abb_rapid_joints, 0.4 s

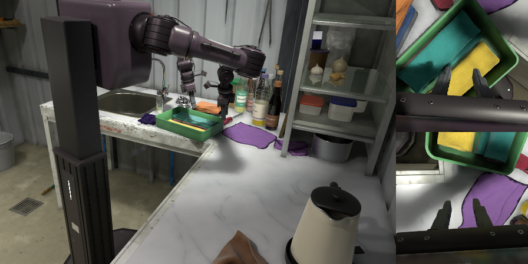R joints 70 43 -84 90 -71 -20 20, 539 -186 146, 19 5 -98, 91 36 20, 38. L joints 70 19 -83 73 -69 -16 94, 554 15 142, 12 -22 -97, -69 -72 8, 38. Torso joints 826. Camera -624 -906 676, 73 55 -42, 62 -79 5
T_ROB_R: MoveAbsJ [70.0,42.6,-84.1,89.6,-71.1,-20.4,20.3], vmax, fine, tool0;
T_ROB_R: g_MoveTo 38.3;
T_ROB_L: MoveAbsJ [69.6,19.4,-82.6,72.7,-69.3,-15.6,93.8], vmax, fine, tool0;
T_ROB_L: g_MoveTo 38.1;
Set_torso [825.8];

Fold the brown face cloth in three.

T_ROB_R: MoveAbsJ [69.4,44.0,-83.3,90.9,-71.5,-21.1,24.5], vmax, fine, tool0;
T_ROB_L: MoveAbsJ [68.3,18.5,-80.9,73.3,-69.6,-18.8,103.1], vmax, fine, tool0;
